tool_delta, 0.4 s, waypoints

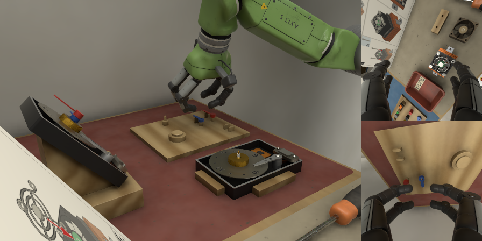R 31 220 645, -18 91 37, -89 0 -45, 30, tips 18 -23 131, 18 23 130, -18 24 131, -18 -24 131. L 309 126 113, -39 90 -20, 47 38 79, 126, tips 18 74 147, 18 -74 147, -18 -74 147, -18 74 147. Camera 273, -1 37 93, 100 3 0

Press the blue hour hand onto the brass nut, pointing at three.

R502500509500500500501t500500500i500500500m500500500r500500500 L500500500
